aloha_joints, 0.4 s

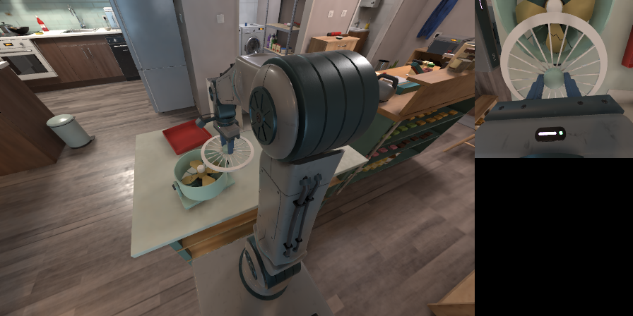R joints 1 2 -2 113 0 64 76, 446 -20 174, 1 -1 -100, 98 20 1, 40. Torso joints 387. Base. Head -22 46. Camera -2 120 599, 64 -26 -72, -38 -93 0
[0.010, 0.042, -0.040, 1.978, -0.003, 1.115, 1.320, 0.36, 0.387, 0.000, 0.000, 0.000, -0.388, 0.805]

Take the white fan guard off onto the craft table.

[0.118, 0.118, -0.171, 1.926, 0.011, 1.093, 1.691, 0.27, 0.387, 0.000, 0.000, 0.000, -0.388, 0.805]
